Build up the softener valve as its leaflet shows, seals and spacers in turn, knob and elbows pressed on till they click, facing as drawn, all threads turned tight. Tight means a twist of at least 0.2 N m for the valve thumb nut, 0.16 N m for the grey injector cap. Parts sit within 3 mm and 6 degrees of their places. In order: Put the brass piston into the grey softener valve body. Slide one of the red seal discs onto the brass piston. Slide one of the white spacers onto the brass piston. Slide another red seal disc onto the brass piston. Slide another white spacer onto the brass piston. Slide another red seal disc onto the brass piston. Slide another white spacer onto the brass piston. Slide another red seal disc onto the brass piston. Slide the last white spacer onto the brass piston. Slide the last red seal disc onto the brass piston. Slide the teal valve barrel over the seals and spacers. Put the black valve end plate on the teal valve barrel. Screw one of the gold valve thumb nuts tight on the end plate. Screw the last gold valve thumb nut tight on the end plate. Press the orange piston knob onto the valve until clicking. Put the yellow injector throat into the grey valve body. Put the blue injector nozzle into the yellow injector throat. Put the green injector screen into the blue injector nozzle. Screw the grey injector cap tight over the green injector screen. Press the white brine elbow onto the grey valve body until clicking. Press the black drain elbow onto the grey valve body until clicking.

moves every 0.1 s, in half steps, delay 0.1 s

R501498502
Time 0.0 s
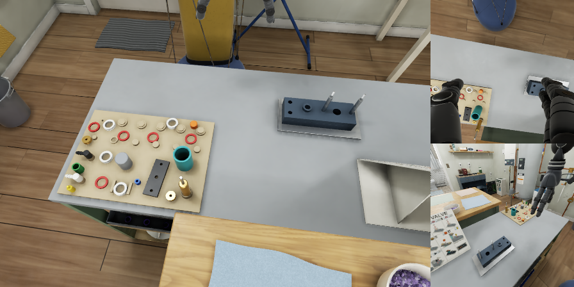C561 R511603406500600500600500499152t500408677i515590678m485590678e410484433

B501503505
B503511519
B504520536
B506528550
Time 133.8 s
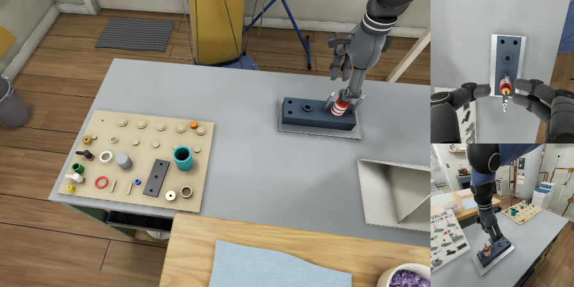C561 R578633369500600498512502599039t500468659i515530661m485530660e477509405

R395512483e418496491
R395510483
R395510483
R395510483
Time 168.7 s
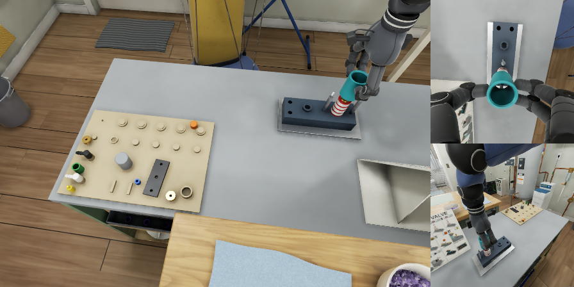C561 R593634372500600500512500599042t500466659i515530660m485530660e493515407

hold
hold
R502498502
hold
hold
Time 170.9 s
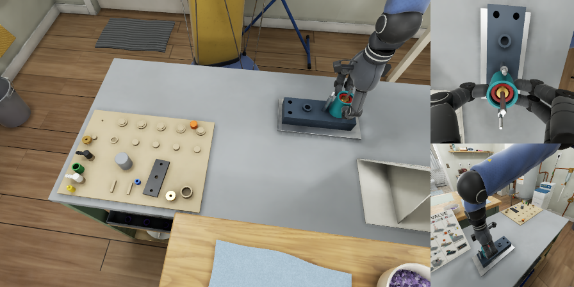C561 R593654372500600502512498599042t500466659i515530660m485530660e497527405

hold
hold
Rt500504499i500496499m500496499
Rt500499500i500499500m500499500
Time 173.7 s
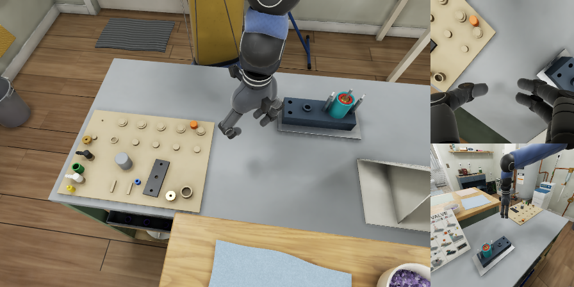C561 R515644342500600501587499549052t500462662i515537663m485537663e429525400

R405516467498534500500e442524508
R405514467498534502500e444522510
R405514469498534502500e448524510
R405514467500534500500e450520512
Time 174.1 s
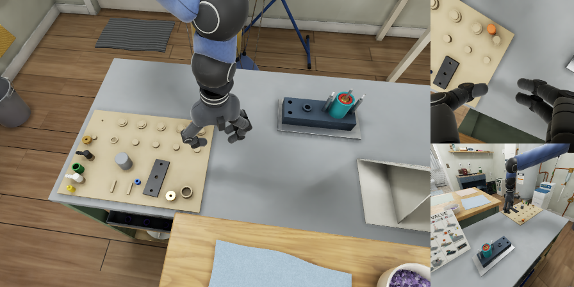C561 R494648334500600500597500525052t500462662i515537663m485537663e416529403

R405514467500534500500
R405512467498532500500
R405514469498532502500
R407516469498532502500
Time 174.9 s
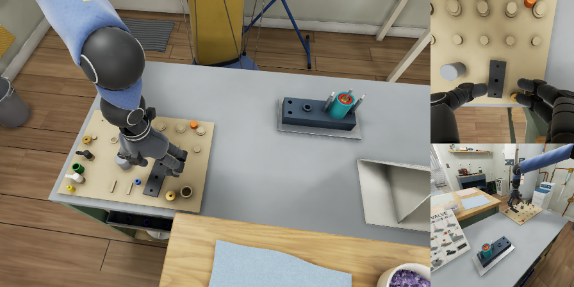C561 R457659320501600500598499480052t500462662i515537663m485537663e399538407

R488526496
R498516500498502500500
hold
R500498504
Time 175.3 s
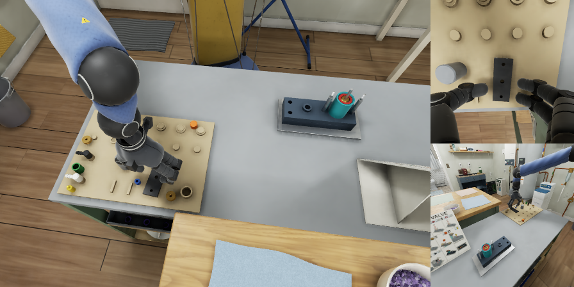C561 R455664319500600500598499478052t500462662i515537663m485537663e399541407

hold
hold
hold
R502508502t500501499m500499500
R502522502t500503499i500497499m500497499
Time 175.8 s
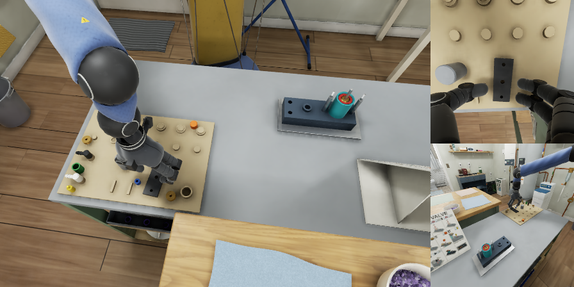C561 R455664319501600499598499478052t500462662i515537663m485537663e399542407

R502534502t500501498i500497497m500498497
R502536502t500502500i500498500m500498500
R502528502t500505499i500496499m500496499
R502516502t500501500i500501500m500500499
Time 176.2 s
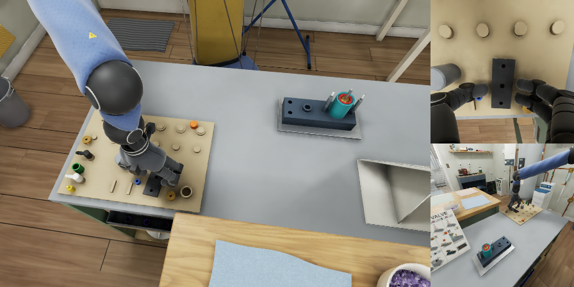C561 R455672319500600500598500478047t500464660i515534662m485534662e400546406

R502506504t500502499i500498498m500498498
R502500504t500505498i500495496m500495496
Rt500498499i500501499m500501500
Rm500503500
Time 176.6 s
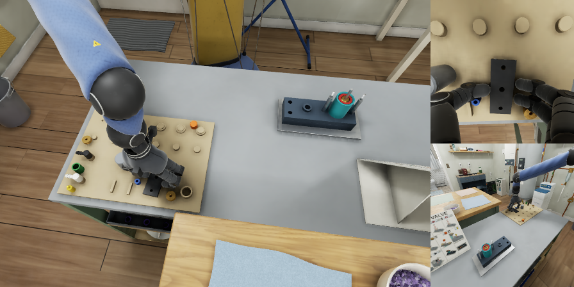C561 R456674319501600499598499478040t500469659i515531659m485531659e400547406

Rt500495500i500504501
Rt500506500i500495500m500495500
Rt500503500i500495500m500495500
Rt500503500i500495500
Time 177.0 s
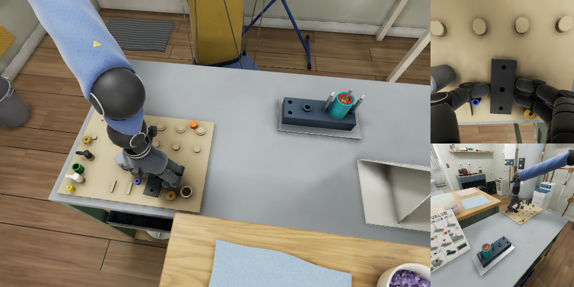C561 R456674319501600499598499478042t500467659i515532660m485532660e400547406

Ri500500499m500500499
Rt500503498i500499499m500499499
Rt500504498
R500494502i500498500m500498500
R502488502
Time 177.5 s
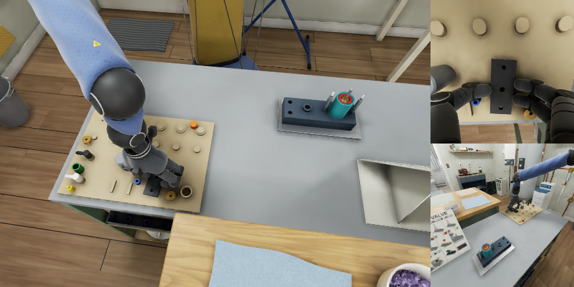C561 R456674319501600499598499478038t500470658i515530660m485530660e400547406

R502480504t500502500e508492498
R506468504500498500500t500502500i500498499m500498499
R514452508500496500500t500503500i500497499m500497499
R532444513500490500500
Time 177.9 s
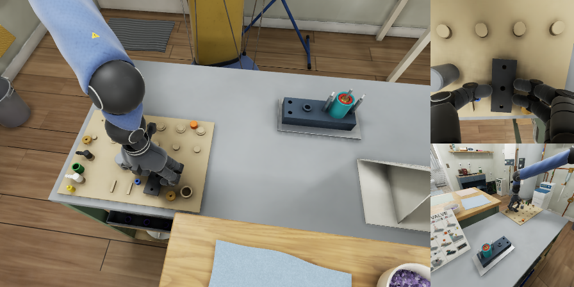C561 R457668320501600499598499480036t500470658i515529660m485529660e400543407

R553446522500482500500t500504499i500496499m500496499
R575454530500474502500t500505498
R589462533502470502500t500506498i500495499m500495499e546472485
R599466537502468500500
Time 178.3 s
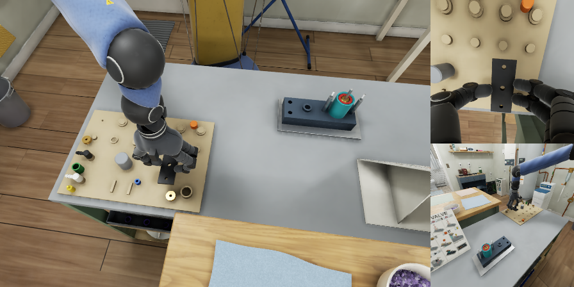C561 R472658325500600499600500498036t500470659i515529660m485529660e405536405

R599468539500466500500i500495498
R599472539500466500500
R599468537500466500500e558482484
R599470539502466500500e562476486
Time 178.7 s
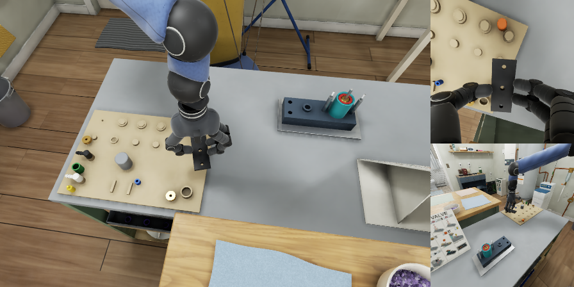C561 R493652333500600499597500523036t500470659i515529660m485529660e415531403

R599470539502466500500
R599470539500466500500
R599468537500466500500
R599470537500466500500
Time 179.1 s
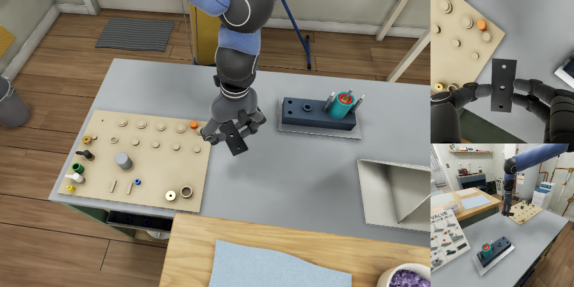C561 R515646342500600499588500548036t500470659i515529660m485529660e429526400

R599470539500466500500e574482492
R599470539502466500500e572478496
R599470539502466498500e576482496
R599470539500466498500e578484497
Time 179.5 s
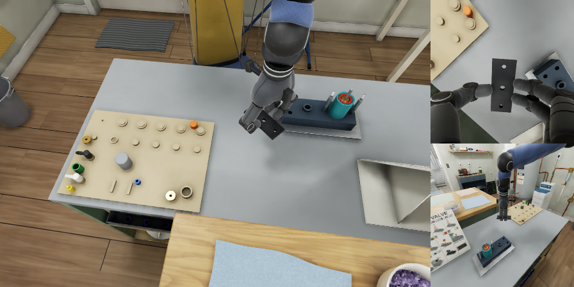C561 R536640350500600500572500569036t500470659i515529660m485529660e444521399

R599470539500466500500e580482501
R599470539500466500500
R601470539500466500500
R601470539500466500500
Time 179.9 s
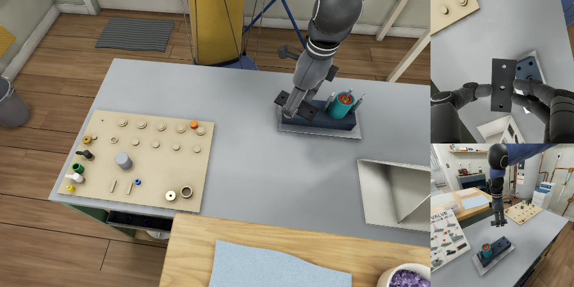C561 R558634358500600500552500586036t500470659i515529660m485529660e462516401

R599470537498468498500
R599470537498466498500e587484515
R595474539500466500500e593480521
R591484537500470500500
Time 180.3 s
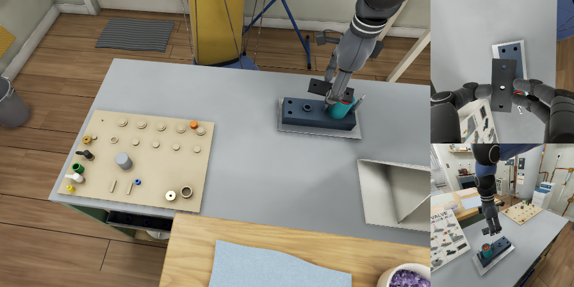C561 R580629367500600500528500596036t500470659i515529660m485529660e481511405

R579498529500474500500
R557514522500480498500
R535522515498488498500
R514520508
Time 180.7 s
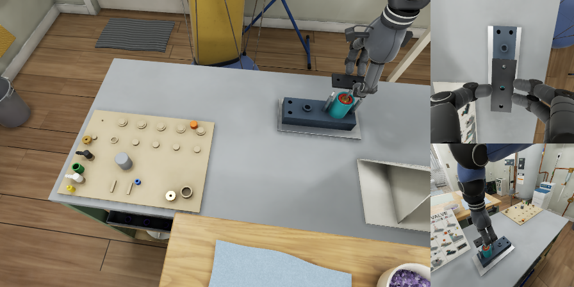C561 R593631371500600500513500599036t500470659i515529660m485529660e493513407

R504514504500498500500
R502506504
hold
hold
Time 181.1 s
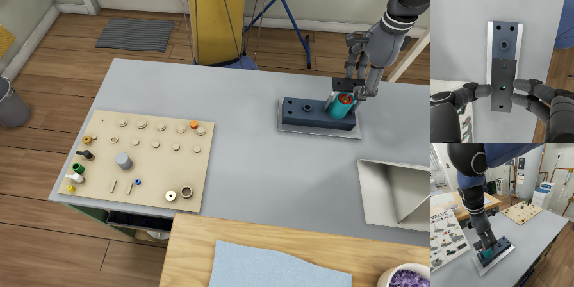C561 R593633372500600500512500599036t500470659i515529660m485529660e494514407

hold
hold
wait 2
R502508502496500500500
R502516502494500500500
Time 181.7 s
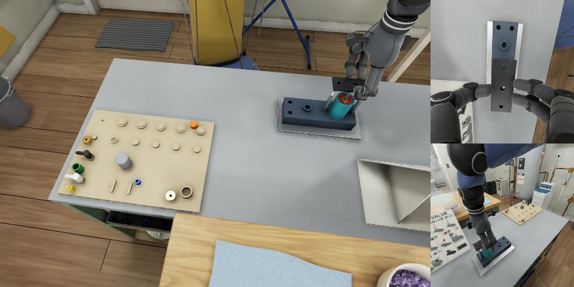C561 R593634372501600499512501599036t500470659i515529660m485529660e494515407

R502518502
R500516502496500500500
R500516502
R500516502
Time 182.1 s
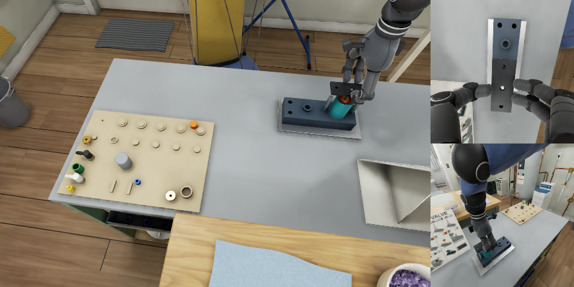C561 R593639371500600496512504599036t500470659i515529660m485529660e494517406

R500516504
R502516504
R502516502
R500516502
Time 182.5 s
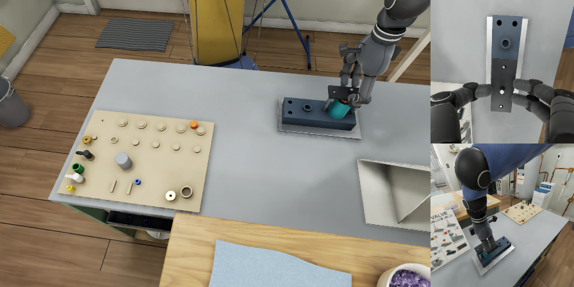C561 R593643372500600496512504599036t500470659i515529660m485529660e494520406

R500514502
R502510502
R502506502
hold
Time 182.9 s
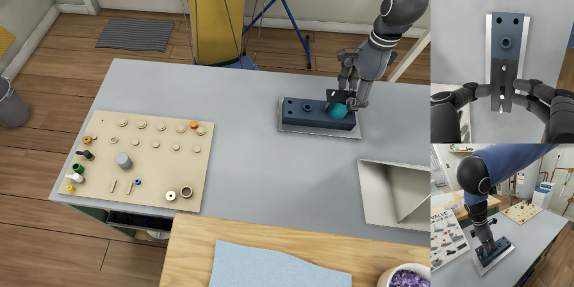C561 R593646371500600496512504599036t500470659i515529660m485529660e495522405

Rm500494497
hold
Ri500495499m500495498
Rt500500505i500499503m500499503
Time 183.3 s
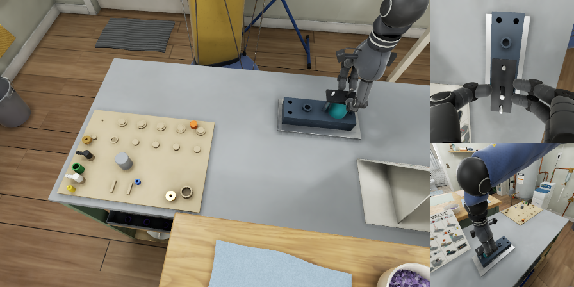C561 R593646371500600496512504599036t500470659i515528660m485528660e494522405

Rt500479517i500523517m500523517
Rt500452520i500548520m500548520
Rt500446512i500558513m500558513
Rt500462502
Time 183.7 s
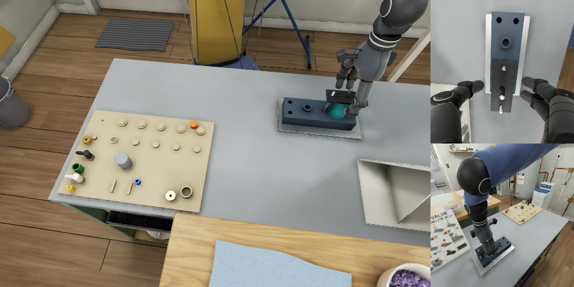C561 R593646371500600496512504599119t500430680i515571681m485571681e495522405

hold
Rt500490497i500506498m500506498
Rt500494498i500502499m500502499
R500496504t500502499i500497499m500497499
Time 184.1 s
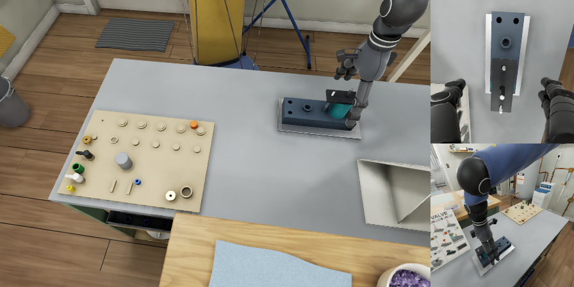C561 R593646371501600496512504599152t500410677i515590678m485590678e494522405

R500488504t500513500i500488500m500488500
R500478502i500488500m500488500e510486506
R500460502t500510500i500489500m500488500e506476508
R496442502t500506500i500489500m500489500
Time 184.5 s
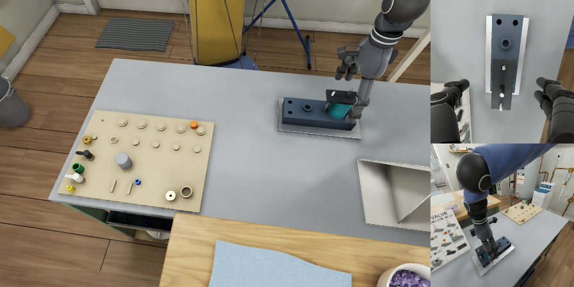C561 R593641371500600496512504599132t500423677i515577678m485577678e494518406

R482434501500496502500t500505500i500489500m500489500
R462436499500494502500t500505500i500489500m500489500
R438452496502492500500t500506500i500489500m500489500
R420472493502488500500t500507500i500489500m500488500
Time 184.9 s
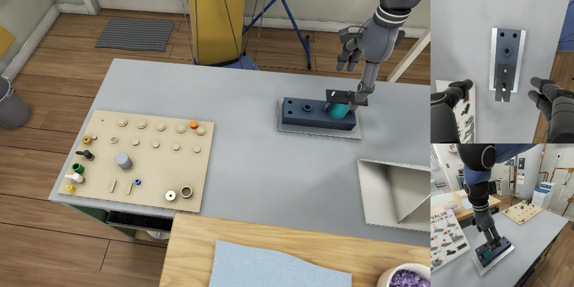C561 R585629371500600496508504600112t500429677i515564678m485564678e484509406

R406492493502486502500t500508500i500489500m500488500
R400506493502484502500t500508500i500489500m500488500e418490491
R400510493500484502500t500509500i500488500m500488500e418488495
R400510493500484502500t500509500i500488500m500488500
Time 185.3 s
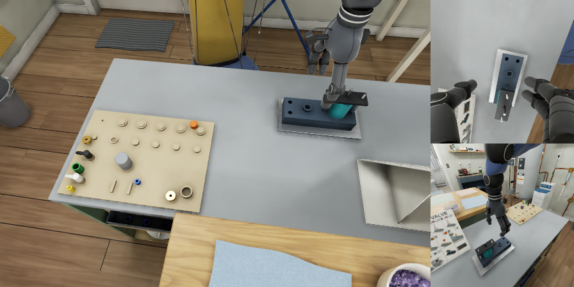C561 R563629368500600496496504600089t500439677i515551678m485549678e465505404

R400512493502484502500t500509500i500488500m500488500
R398510491502484502500t500509500i500488500m500488500
R398510491502486500500t500509500i500488500m500488500e414500503
R398510493500486500500t500511500i500488500m500488500
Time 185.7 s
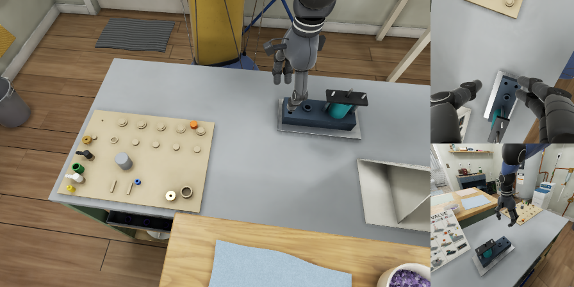C561 R540632366501600497484503599064t500450677i515537678m485535678e445505404

R398510493500484502500t500512500i500494500m500495500
R398512493502484502500t500512500i500494500m500495500
R400510493502484502500t500513500
R398510491500484502500t500502499i500498499e410528511
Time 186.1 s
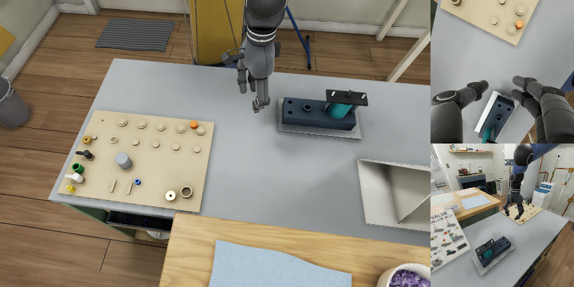C561 R518635363501600498472502596042t500464677i515528678m485528678e426505407

R400510491500484502500t500504498i500495499m500496499e408534513
R398512491500486500500t500502500i500499500m500499500e417522519
R398510493500486502500t500507499i500497499m500497499
R400508493500484502500t500509499i500496499m500496499e421528523
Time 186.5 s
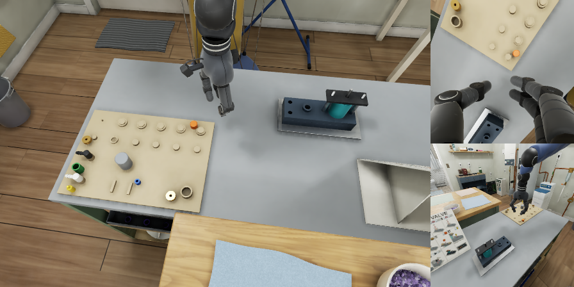C561 R495638361501600498461503592035t500468676i515526678m485526678e406509411

R400510493500484502500t500502500i500501500m500501500e417544523
R398512493502484502500t500501500i500501500m500501500
R400510491500484500500t500499501i500503501m500503501
R400510491500486500500i500502501
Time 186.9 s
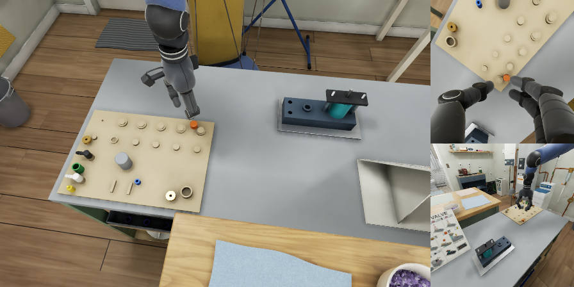C561 R472641358501600498450502586031t500472676i515525677m485525678e388516417

R398510493500486502500e441512532
R400508493500484502500m500501500e443512534
R400510493500484502500e435538534
R398512493500484502500e437544534
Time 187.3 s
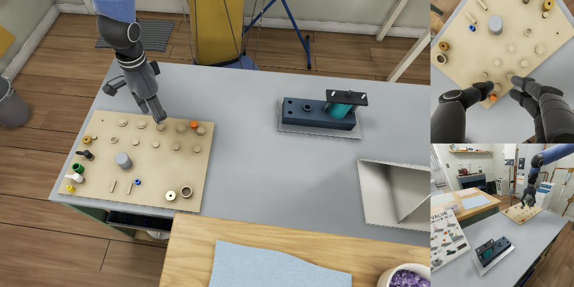C561 R450644356501600499440502580032t500472677i515527678m485527678e373520425

R398512491500484502500e447528534
R400508491500486502500e453518534
R400508493500486502500e457516533
R400510493500484500500e459516533
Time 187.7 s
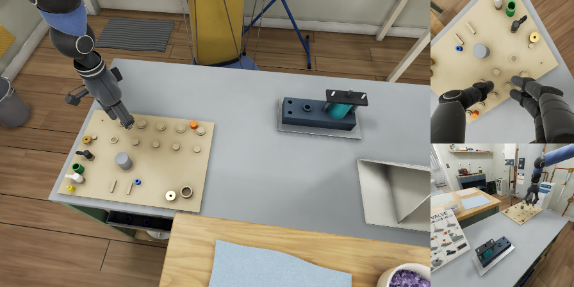C561 R427647353501600499431501572032t500472677i515527678m485527678e361525434

R398512493500484500500e463516531
R400510491498484502500e463530529
R410518493498486502500e469540523
R424528494500490502500e478536515
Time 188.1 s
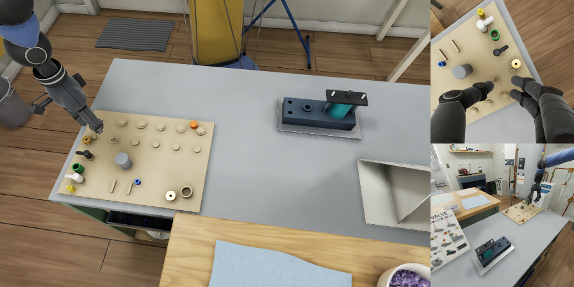C561 R405651351501600499423501563032t500472677i515527678m485527678e353530441

R446534498500492502500e490526504
R470534499
R486528500498498502500
R496516502e500522496
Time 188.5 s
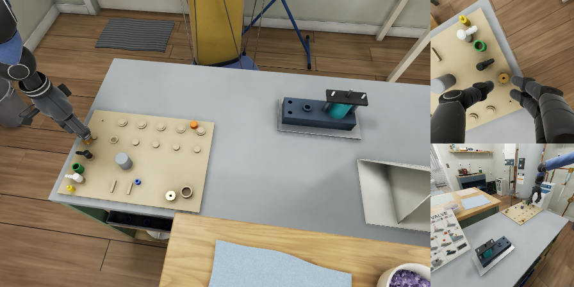C561 R396659350501600500420501560032t500472677i515527678m485527678e351534442

hold
R502500504500500500500
hold
R502496502
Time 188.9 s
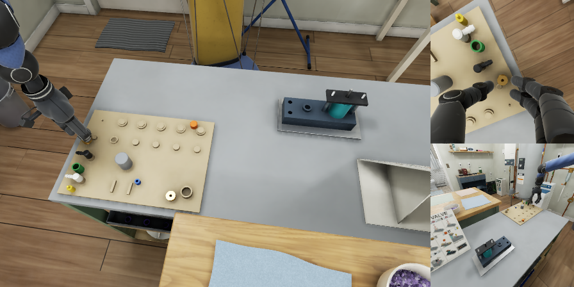C561 R396660350500600500420501560032t500472677i515527678m485527678e350536442

hold
hold
R502508502
R502520502
R502530502e506526490
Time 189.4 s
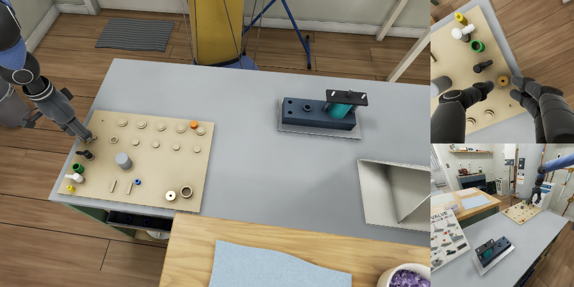C561 R396662350500600500420501560032t500472677i515527678m485527678e351537441

R502532502e502536492
R500526502e502530494
R500516504
R502506504
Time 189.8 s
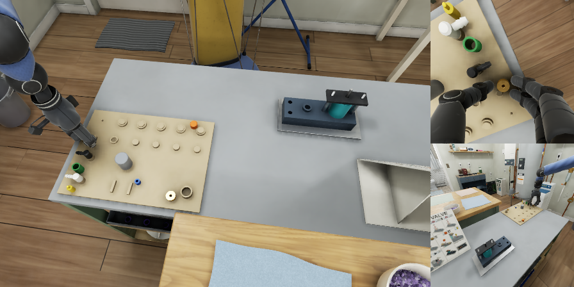C561 R396669350500600500420500560032t500472677i515527678m485527678e351542441

hold
hold
Rt500504500i500496500m500496500
Rt500505500i500495500m500495500
Rt500505500i500495500
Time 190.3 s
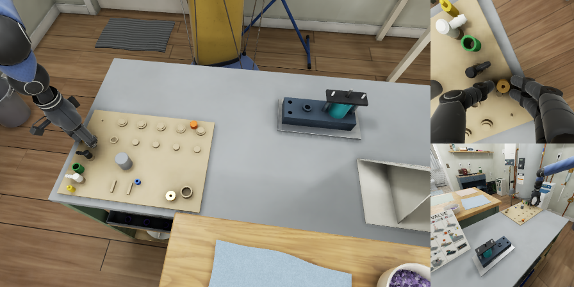C561 R397669350500600500420501560027t500475677i515524678m485524678e351542441

Rt500505500i500495500m500495500
Rt500505500i500495500m500495500
Rt500505500i500495500m500495500
Rt500499500i500499500m500495500
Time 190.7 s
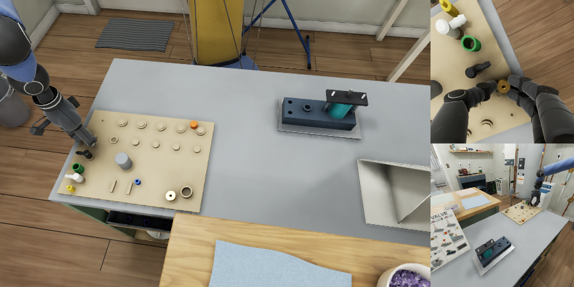C561 R397669350500600500420501560018t500479677i515520679m485520678e351542441

Rt500503499i500497499m500498499
Rt500509496i500493497m500494497
Rt500514494i500490496m500492496
Rt500511496i500493497m500494497
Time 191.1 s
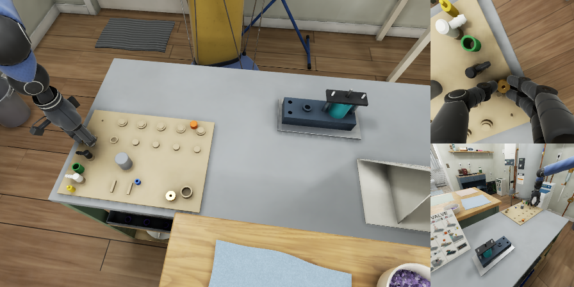C561 R397669350500600500420501560015t500481676i515518678m485518677e351542441

R502490502i500493498m500493498
R502482502t500509497
R502468502
R506454504i500492497
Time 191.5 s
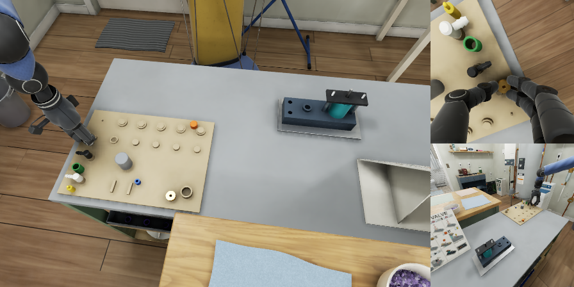C561 R397666350500600499420501560014t500481676i515518678m485518678e350541441

R518440505
R534436507m500492497
R556438506500502500500t500510496i500491497m500491497
R576450510502504500500t500512496i500490497m500490497e527474475
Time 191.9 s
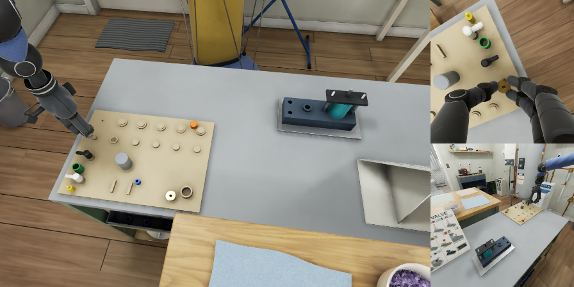C561 R404654351501600499420501560014t500481676i515518678m485518678e350537442

R592464511t500513495m500489496
R600474513502502500500i500490496
R605480515500504500500
R605482515500504500500
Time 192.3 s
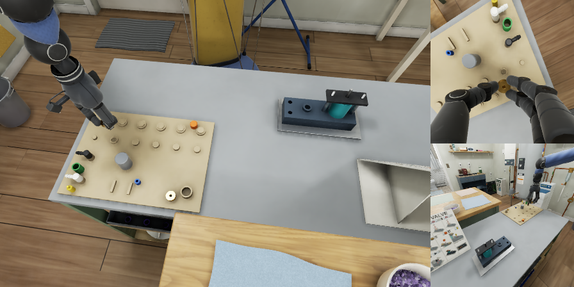C561 R425648353500600499422501563013t500482676i515517678m485518678e358533435

R605482515500504500500e551488456
R606480513e555482456
R606480513500502498500
R605482515502504498500
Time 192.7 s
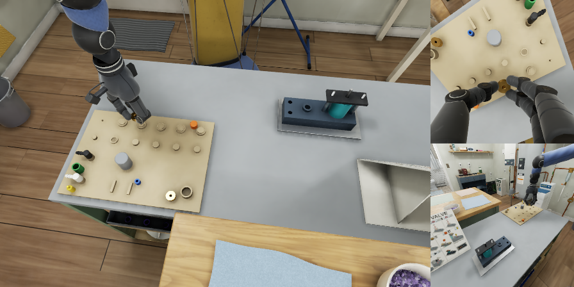C561 R448644356500600499423501564013t500482676i515517678m485518678e370529426

R605482515e567474458
R606480513500504500500e573460460
R607480515e571472462
R605482515500502498500e567488464
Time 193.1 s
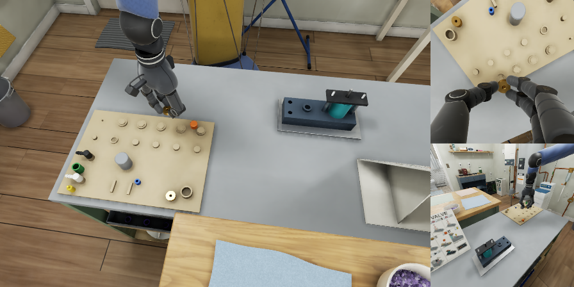C561 R471641359500600499425500566013t500482676i515517678m485518678e385523417

R603482515500504498500e567494466
R605482515e573494466
R605482515500504500500e577496465
R606480513e577496467
